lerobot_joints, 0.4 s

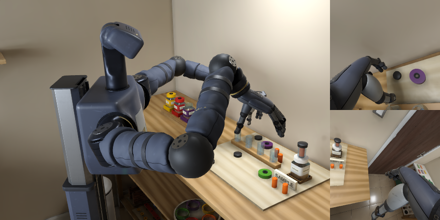R joints 110 45 -76 116 -100 97 -111, 487 -149 389, 0 0 -100, 100 0 0, 96, tips 15 -12 123, 21 106 124, 4 106 125, -13 107 122, -28 104 102. L joints 95 68 -107 92 53 -71 86, 574 489 132, 0 0 -100, -62 -78 0, 69, tips 15 -4 125, 24 -88 125, 7 -89 125, -10 -40 66, -21 -39 59. Torso joints 668. Base. Camera 323 -1098 857, -10 92 -39, 99 9 -5
{"right_j1.pos": 110.1, "right_j2.pos": 44.9, "right_j3.pos": -75.6, "right_j4.pos": 116.1, "right_j5.pos": -99.8, "right_j6.pos": 97.3, "right_j7.pos": -110.9, "right_grip.pos": 100, "right_thumb_x.pos": 14.9, "right_thumb_y.pos": -12.0, "right_thumb_z.pos": 123.1, "right_index_x.pos": 21.1, "right_index_y.pos": 105.6, "right_index_z.pos": 124.2, "right_middle_x.pos": 4.0, "right_middle_y.pos": 106.3, "right_middle_z.pos": 125.3, "right_ring_x.pos": -12.5, "right_ring_y.pos": 106.7, "right_ring_z.pos": 121.6, "right_little_x.pos": -28.1, "right_little_y.pos": 104.4, "right_little_z.pos": 102.2, "left_j1.pos": 94.9, "left_j2.pos": 67.6, "left_j3.pos": -107.2, "left_j4.pos": 92.4, "left_j5.pos": 53.4, "left_j6.pos": -71.5, "left_j7.pos": 86.5, "left_grip.pos": 72, "left_thumb_x.pos": 15.3, "left_thumb_y.pos": -4.3, "left_thumb_z.pos": 124.5, "left_index_x.pos": 23.7, "left_index_y.pos": -88.5, "left_index_z.pos": 125.2, "left_middle_x.pos": 6.7, "left_middle_y.pos": -88.6, "left_middle_z.pos": 125.1, "left_ring_x.pos": -9.8, "left_ring_y.pos": -40.4, "left_ring_z.pos": 66.0, "left_little_x.pos": -21.2, "left_little_y.pos": -39.3, "left_little_z.pos": 59.4, "t1.pos": 668.4, "forward.pos": 0.0, "left.pos": 0.0, "turn_left.pos": 0.0}

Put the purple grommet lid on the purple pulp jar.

{"right_j1.pos": 110.1, "right_j2.pos": 44.9, "right_j3.pos": -75.5, "right_j4.pos": 116.2, "right_j5.pos": -99.7, "right_j6.pos": 97.4, "right_j7.pos": -110.8, "right_grip.pos": 100, "right_thumb_x.pos": 14.9, "right_thumb_y.pos": -12.0, "right_thumb_z.pos": 123.1, "right_index_x.pos": 21.1, "right_index_y.pos": 105.6, "right_index_z.pos": 124.3, "right_middle_x.pos": 3.9, "right_middle_y.pos": 106.3, "right_middle_z.pos": 125.3, "right_ring_x.pos": -12.6, "right_ring_y.pos": 106.7, "right_ring_z.pos": 121.6, "right_little_x.pos": -28.2, "right_little_y.pos": 104.3, "right_little_z.pos": 102.2, "left_j1.pos": 86.4, "left_j2.pos": 51.9, "left_j3.pos": -106.1, "left_j4.pos": 78.5, "left_j5.pos": 52.6, "left_j6.pos": -72.9, "left_j7.pos": 99.2, "left_grip.pos": 72, "left_thumb_x.pos": 15.2, "left_thumb_y.pos": -4.4, "left_thumb_z.pos": 124.5, "left_index_x.pos": 23.6, "left_index_y.pos": -88.3, "left_index_z.pos": 125.2, "left_middle_x.pos": 6.7, "left_middle_y.pos": -88.8, "left_middle_z.pos": 125.1, "left_ring_x.pos": -9.8, "left_ring_y.pos": -40.6, "left_ring_z.pos": 65.9, "left_little_x.pos": -20.9, "left_little_y.pos": -39.2, "left_little_z.pos": 59.3, "t1.pos": 668.5, "forward.pos": 0.0, "left.pos": 0.0, "turn_left.pos": 0.0}
